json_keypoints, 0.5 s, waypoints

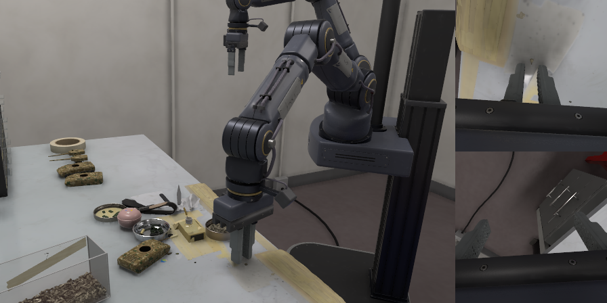R 439 78 279, 0 0 -100, 0 100 0, 110. L 223 768 19, 0 0 -100, 51 86 0, 16. Camera 72 1397 426, 27 -91 -31, -96 -29 3
{"right": {"points": [439.2, 78.1, 399.1, 438.9, 12.9, 279.2, 438.9, 142.9, 279.0]}, "left": {"points": [222.7, 768.2, 138.5, 232.1, 783.5, 18.5, 214.0, 752.5, 18.5]}}

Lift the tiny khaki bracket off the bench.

{"right": {"points": [439.0, 77.9, 399.6, 438.6, 12.8, 279.7, 438.7, 142.8, 279.6]}, "left": {"points": [223.8, 767.9, 129.9, 233.0, 783.0, 9.8, 214.9, 751.9, 9.9]}}
